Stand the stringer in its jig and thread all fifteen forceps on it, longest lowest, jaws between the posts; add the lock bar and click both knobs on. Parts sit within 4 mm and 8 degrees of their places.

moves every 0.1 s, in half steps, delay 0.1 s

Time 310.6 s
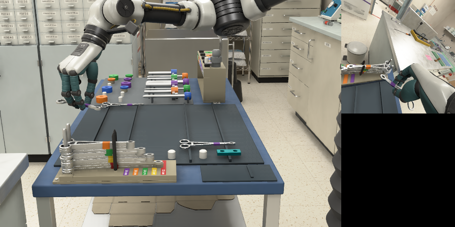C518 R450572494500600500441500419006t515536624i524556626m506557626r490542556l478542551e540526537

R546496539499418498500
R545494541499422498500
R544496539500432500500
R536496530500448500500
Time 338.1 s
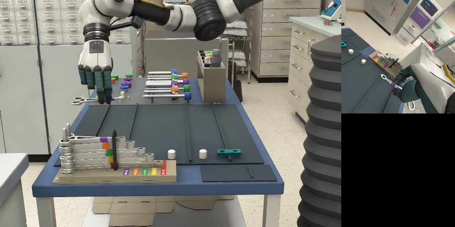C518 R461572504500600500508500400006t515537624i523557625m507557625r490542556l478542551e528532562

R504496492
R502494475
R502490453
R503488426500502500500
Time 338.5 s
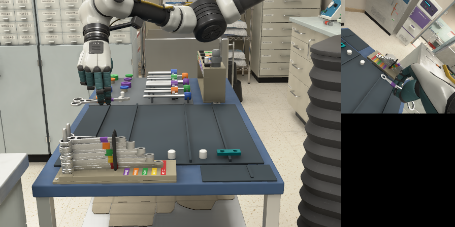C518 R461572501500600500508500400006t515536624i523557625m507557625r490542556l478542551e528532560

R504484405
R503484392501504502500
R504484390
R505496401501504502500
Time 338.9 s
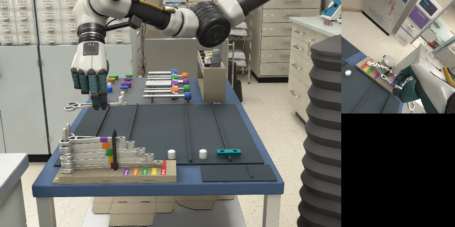C518 R461570484500600500506500400006t515537624i523557625m507557625r490542556l478542551e528533543

R505512420
R504532446
R504550471
R505552490
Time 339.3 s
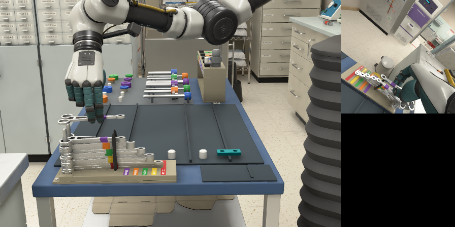C518 R461574469500600501505501400006t515537624i523557625m507558625r490542556l478542551e529530526

R504544499
R504526502
R504512502
R504502502
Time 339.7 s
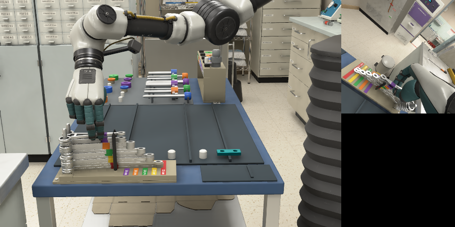C518 R461582469500600500505500400006t515537624i523557625m507558625r490542556l478542551e530529523

hold
Rt501515495i500494498r500501499
hold
hold
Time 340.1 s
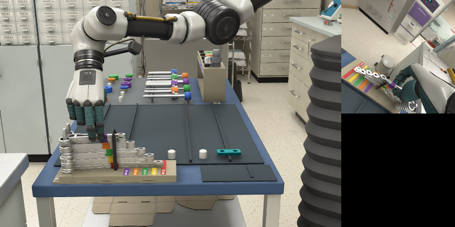C518 R461583469500600500505500400006t515536624i524557625m507558625r490543556l478542551e530529523

hold
hold
R508494504
hold
hold
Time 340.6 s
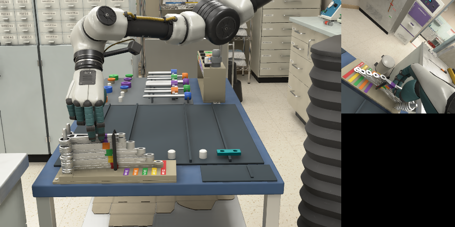C518 R461583469500600500505500400006t515536624i524557625m507558625r490543556l478542551e530530524

hold
Rt501510497i499497499m499495498
Rt500502500i500499500m500499500
Rt500498500i500502500m500501500
R504494502t500497500i500504500m500504500
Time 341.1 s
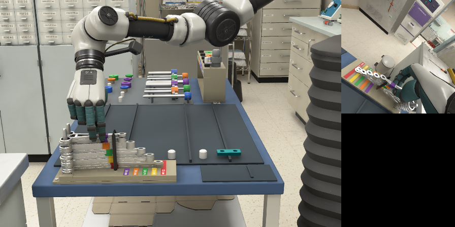C518 R461583469500600500505500400007t515536624i524557625m507558625r490543556l478542551e530530524

R504488502t500494500i500507500m500507500r500500501l500500501
R505482503t500481499i500518500m500518499r500498504l501498503
R510468505500504500500t500473500i499522501m500526500r500497505l501497504
R515458511500508500500t500478500i500522500r500498506l500499503
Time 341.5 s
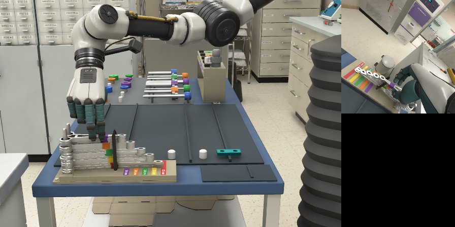C518 R461581469500600500505500400023t515528625i524566625m507567625r490542557l478542552e530531525

R525462521500518500500t500488500i500513500l500499502
R536472533500526500500l500500502
R549490545500536500500r500500502
R558500553500544500500r500500502l500500502
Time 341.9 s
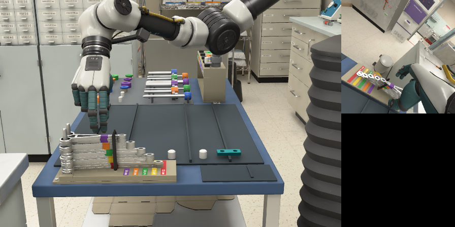C518 R465575472500600501495501400065t515507625i524587626m507587625r490540563l478540556e532538534

R569510560500550500500r500500502
R574514566500556500500r500500502l500500502
R581516571500562500500
R582516572499564498500
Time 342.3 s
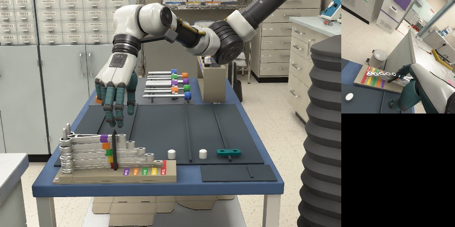C518 R476577483499600501465501406066t515506625i524587626m507588625r490540565l478540558e540548559

R586516574499566498500l501500501
R587518575499566498500
R591520580500570500500
R596522586502576499500
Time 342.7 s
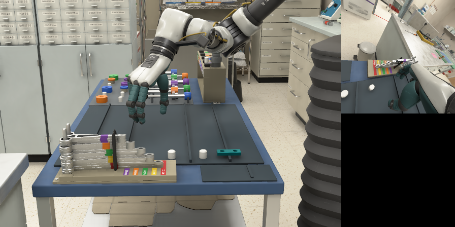C518 R491581497500600500430500428066t515506625i524587626m507588625r490540566l479540559e548547584

R600524591502580499500
R603526594502582499500
R603526594500582500500
R604526595502584499500
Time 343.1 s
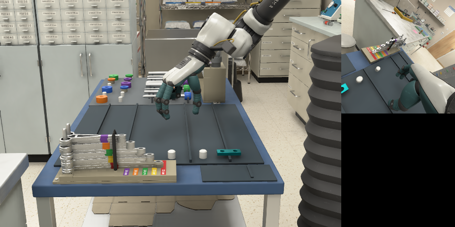C518 R509585514499600500405499469066t515506625i524587626m507588625r490540566l479540559e563550596

R599526589502580499500
R586522577503570497500
R569520560503556497500
R544514536503536497500
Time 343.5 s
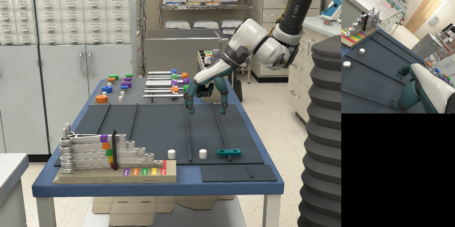C518 R527589531499600499402499519066t515506625i524587626m507588625r490540566l479540559e592561593

R523508518502518499500
R508502504502506499500
hold
hold
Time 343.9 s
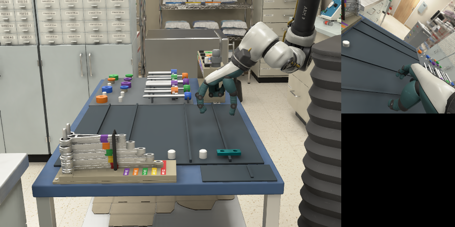C518 R533591537499600500406500535066t515506625i524587626m507588625r490540566l479540559e601563592

hold
hold
hold
R499500493
R498500491
